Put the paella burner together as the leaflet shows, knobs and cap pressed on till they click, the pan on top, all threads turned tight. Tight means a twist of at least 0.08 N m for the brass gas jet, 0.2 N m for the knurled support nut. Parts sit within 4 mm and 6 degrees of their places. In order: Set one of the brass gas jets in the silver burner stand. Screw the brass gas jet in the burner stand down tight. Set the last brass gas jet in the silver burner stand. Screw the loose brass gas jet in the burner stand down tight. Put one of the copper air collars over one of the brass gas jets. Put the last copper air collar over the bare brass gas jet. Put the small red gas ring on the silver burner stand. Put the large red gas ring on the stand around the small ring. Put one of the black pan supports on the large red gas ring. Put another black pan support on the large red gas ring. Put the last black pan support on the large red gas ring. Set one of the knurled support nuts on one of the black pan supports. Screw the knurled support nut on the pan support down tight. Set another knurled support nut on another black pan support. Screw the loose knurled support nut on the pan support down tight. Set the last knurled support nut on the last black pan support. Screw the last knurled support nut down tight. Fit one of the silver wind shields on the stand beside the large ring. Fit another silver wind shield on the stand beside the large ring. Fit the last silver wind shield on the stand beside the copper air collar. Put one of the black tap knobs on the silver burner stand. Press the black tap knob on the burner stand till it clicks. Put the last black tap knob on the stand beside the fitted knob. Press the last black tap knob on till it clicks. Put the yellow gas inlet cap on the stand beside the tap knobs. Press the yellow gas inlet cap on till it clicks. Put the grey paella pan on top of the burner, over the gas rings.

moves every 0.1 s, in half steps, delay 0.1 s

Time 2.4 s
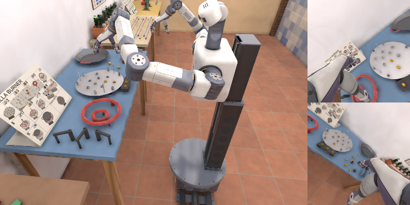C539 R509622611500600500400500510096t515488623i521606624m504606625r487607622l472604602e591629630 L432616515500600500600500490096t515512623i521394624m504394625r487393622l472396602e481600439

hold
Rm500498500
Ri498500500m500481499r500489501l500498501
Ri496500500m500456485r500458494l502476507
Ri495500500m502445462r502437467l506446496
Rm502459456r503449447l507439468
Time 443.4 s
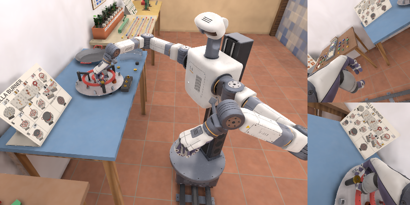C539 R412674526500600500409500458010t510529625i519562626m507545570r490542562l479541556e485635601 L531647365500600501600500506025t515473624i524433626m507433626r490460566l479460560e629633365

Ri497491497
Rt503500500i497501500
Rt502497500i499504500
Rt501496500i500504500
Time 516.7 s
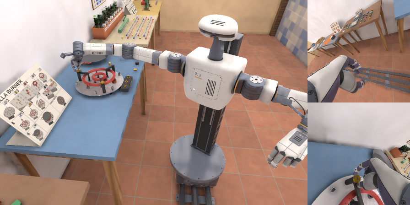C539 R359674564501600500436501577000t502535625i529558625m507543571r490540563l479539556e457635560 L608647355499600501583500556025t515473624i524433626m507433626r490460566l479460560e693633406

Rt508505499i495495498
Rt509505499i494495498
Rt511505498i494495497
Rt512505498i494495497
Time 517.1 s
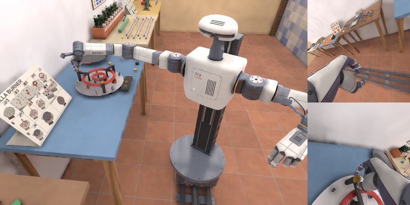C539 R359674564501600500436501577005t504532625i524561625m507543571r490540563l479539556e457635560 L608647355499600501583500556025t515473624i524433626m507433626r490460566l479460560e693633406

Rt512507497i494494497
Rt511508498i494493498
Rt509509497
Rt505499500i497501500
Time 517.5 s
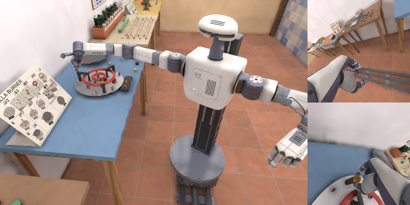C539 R359674564501600500436501577009t515529624i516564625m507543571r490540563l479539556e457635560 L608647355499600501583500556025t515473624i524433626m507433626r490460566l479460560e693633406

Rt503497500i498504500
Rt502495500i499505500
Rt498496500i501504500
Rt491498500i508501500
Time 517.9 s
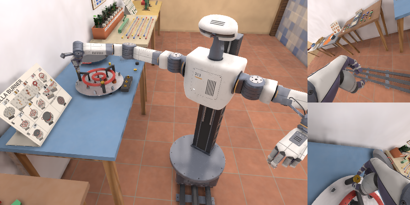C539 R359674564501600500436501577016t517525625i515569625m507543571r490540563l479539556e457635560 L608647355499600501583500556025t515473624i524433626m507433626r490460566l479460560e693633406

Rt485503500i514497500
Rt484507500i515493500
Rt490509500i509492500
Rt499510500i501491499
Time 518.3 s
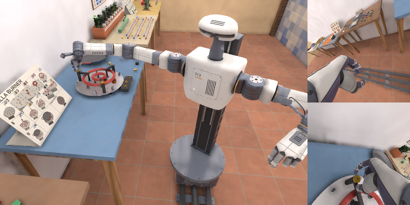C539 R359674564501600500436501577009t499530625i531563626m507543571r490540563l479539556e457635560 L608647355499600501583500556025t515473624i524433626m507433626r490460566l479460560e693633406

Rt506511499i495490498
Rt509510498i494490497
Rt508505499i495494498
Rt509505499
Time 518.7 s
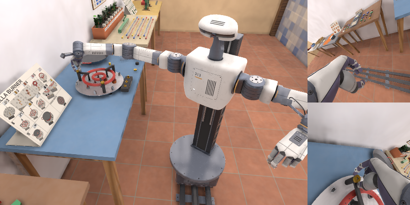C539 R359674564501600500436501577000t502535624i528558625m507543571r490540563l479539556e457635560 L608647355499600501583500556025t515473624i524433626m507433626r490460566l479460560e693633406

Rt509505499i495495498
Rt510505499i494496498
Rt511505498i493495497
Rt512506498i493494497
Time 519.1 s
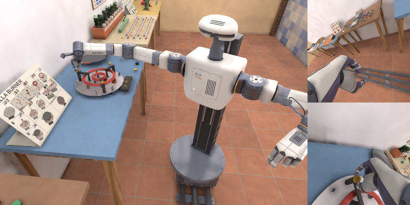C539 R359674564501600500436501577006t506532624i523562625m507543571r490540563l479539556e457635560 L608647355499600501583500556025t515473624i524433626m507433626r490460566l479460560e693633406

Rt512508497i494493497
Rt510509498i496492498
Rt508510497
Rt503498500i498503500
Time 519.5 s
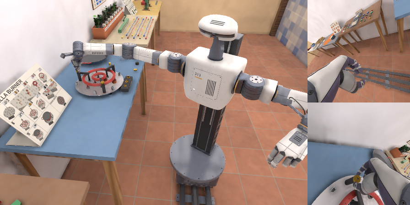C539 R359674564501600500436501577010t515529624i516564625m507543571r490540563l479539556e457635560 L608647355499600501583500556025t515473624i524433626m507433626r490460566l479460560e693633406

Rt502495500i499505500
Rt500495500i499505500
Rt494497500i505503500
Rt487501500i511499500
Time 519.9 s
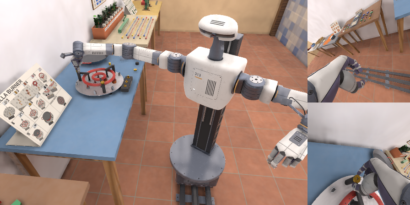C539 R359674564501600500436501577017t515525624i516569625m507543571r490540563l479539556e457635560 L608647355499600501583500556025t515473624i524433626m507433626r490460566l479460560e693633406

Rt483506500i515494500
Rt488509500i512492500
Rt496509499i505492499
Rt504510499i497491498
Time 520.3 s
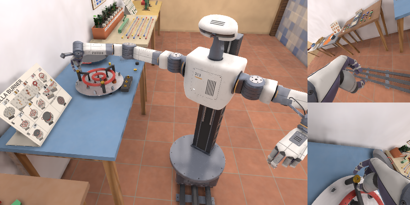C539 R359674564501600500436501577005t499532625i532562625m507543571r490540563l479539556e457635560 L608647355499600501583500556025t515473624i524433626m507433626r490460566l479460560e693633406

Rt508510499i494490497
Rt509506500i495493498
hold
Rt508505499i495495498
Rt509505499i494495498
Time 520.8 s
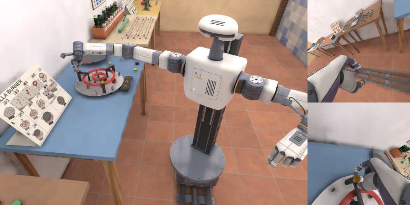C539 R359673564501600500436501577001t503535624i528559625m507543571r490540563l479539556e457635560 L608647355499600501583500556025t515473624i524433626m507433626r490460566l479460560e693633406

Rt511505499i493495498
Rt512506498i493495497
Rt512507497i494494497
Rt511508497i495492497
